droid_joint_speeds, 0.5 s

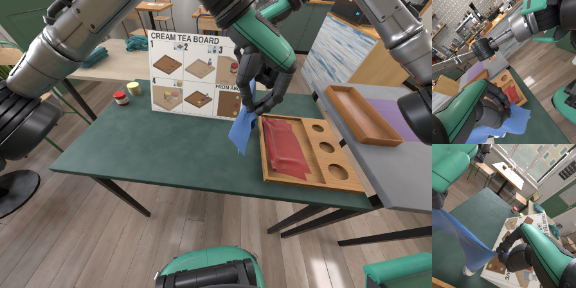R joints 99 45 -58 80 104 -90 -35, 569 -174 257, 0 -1 -100, 29 96 -1, 0, tips 14 39 123, 24 48 125, 6 58 123, -10 43 56, -22 42 51. L joints 98 10 -59 94 102 -86 -21, 382 -125 259, 0 0 -100, 29 96 0, 0, tips 17 -38 123, 23 -54 123, 6 -45 125, -10 -43 56, -22 -41 51. Torso joints 183. Base. Camera 172 -12 421, 62 -12 -77, -15 -99 3

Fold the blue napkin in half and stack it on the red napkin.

[0.00, -0.01, 0.00, -0.01, 0.00, 0.00, 0.00, 1.00, 0.000, 0.000, 0.000, 0.000, 0.000, 0.000, 0.000, 0.000, 0.000, 0.000, 0.000, 0.000, 0.000, 0.000, 0.000, 0.00, 0.00, 0.00, 0.00, 0.00, 0.00, 0.00, 1.00, 0.000, 0.000, 0.000, 0.000, 0.000, 0.000, 0.000, 0.000, 0.000, 0.000, 0.000, 0.000, 0.000, 0.000, 0.000, 0.000, -0.079, -0.200, 0.023]
